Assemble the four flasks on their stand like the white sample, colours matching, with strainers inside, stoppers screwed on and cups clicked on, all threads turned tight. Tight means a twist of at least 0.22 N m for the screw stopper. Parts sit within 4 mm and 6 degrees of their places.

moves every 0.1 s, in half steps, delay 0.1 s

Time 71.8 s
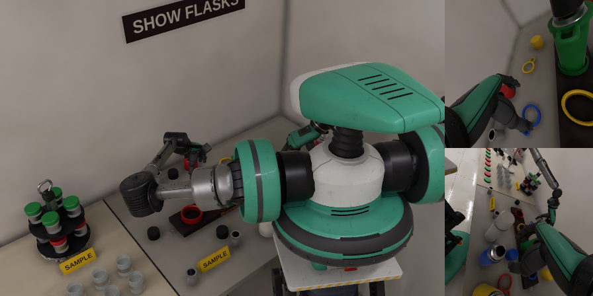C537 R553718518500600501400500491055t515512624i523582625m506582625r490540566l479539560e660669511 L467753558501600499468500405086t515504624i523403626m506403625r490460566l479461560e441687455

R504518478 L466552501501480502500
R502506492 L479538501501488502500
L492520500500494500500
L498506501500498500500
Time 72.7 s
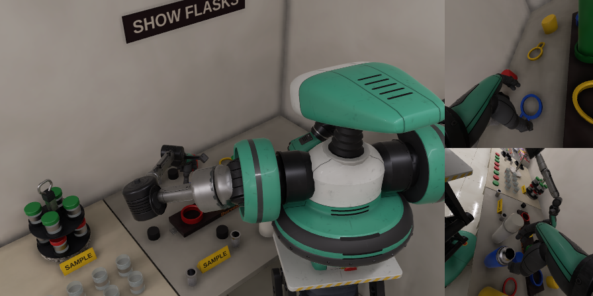C537 R554722514500600500401500486055t515512624i523582625m506582625r490540566l479539560e661671510 L460764558500600500481500402086t515504624i523403626m506403625r490460566l479461560e443691455

R500530500501498502500t500504500i500498500m500498500
R502538501t501511499i500495499m500495499r500500498l500500498
R502540501t500504500i500496500m500496500r500500501l499500500
R500532500t500504500i500495500m500496500r500500501l500500501
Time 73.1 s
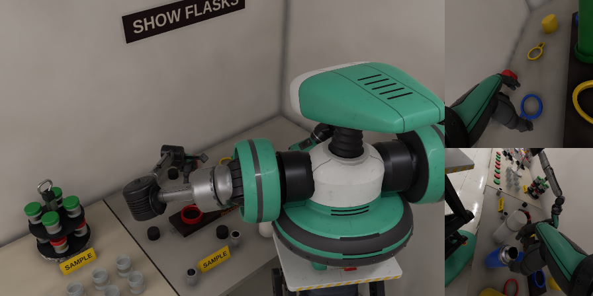C537 R554727514499600501401499485048t515516624i523580625m506580625r490540565l479539559e661674509 L460764558500600500481500402086t515504624i523403626m506403625r490460566l479461560e443691455

R500520500t499502501i500496501m500496501l500500501
R500510500t500503500i500495500m500496500
R500504500t500504500i500495500m500495500
Rt500504500i500494500m500495500
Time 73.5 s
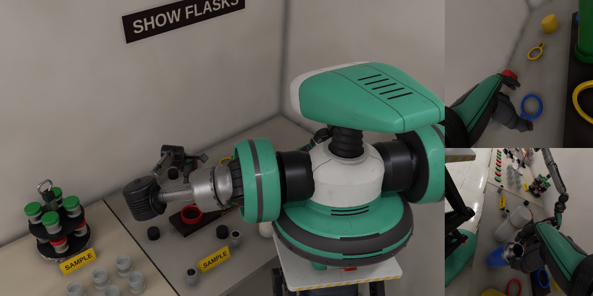C537 R554732514499600501401499485038t515521625i523574626m506574625r490540566l479539560e661676509 L460764558500600500481500402086t515504624i523403626m506403625r490460566l479461560e443691455

R500500500t500504500i500495500m500495500
Rt500504500i500495500m500495500
Rt500499500m500495500
Rt500505499i500497499m500498499
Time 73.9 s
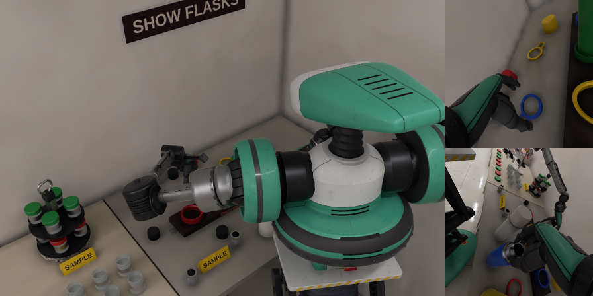C537 R554732514499600501401499485029t515523625i524568626m506568625r490540566l478539560e661676509 L460764558500600500481500402086t515504624i523403626m506403625r490460566l479461560e443691455

Rt501517496i499493498m500495498r500500498l500500498
Rt502528492i499489497m500491496r500500497l501500497
R500498500t503530490i498487496m499488495
R499486502i498485496m499486495r500500497l501501497
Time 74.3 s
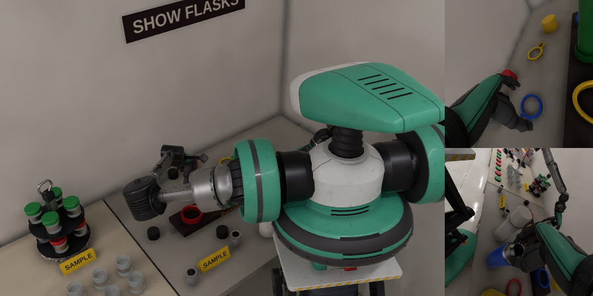C537 R554732514499600501401499485027t515525624i524567625m506568625r490540565l479539558e661676509 L460764558500600500481500402086t515504624i523403626m506403625r490460566l479461560e443691455

R498474508r500500497
R495456519i498485495l500500498
R490442537r500500497l500500498e484472514
R484436560e476470520
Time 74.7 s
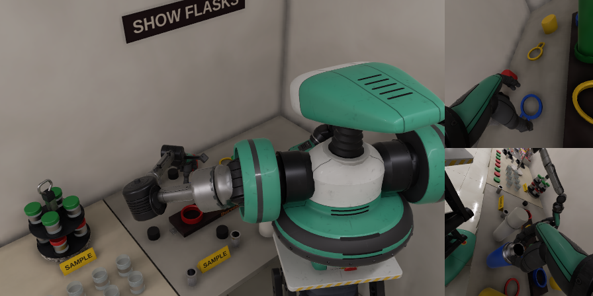C537 R553726517499600501401499485026t515526624i524566625m506567625r490540561l479540555e659673511 L460764558500600500481500402086t515504624i523403626m506403625r490460566l479461560e443691455

R478438579r500501497l500501498e466476524
R476450595e455484527
R474462603
R472478609r499501498l500501498
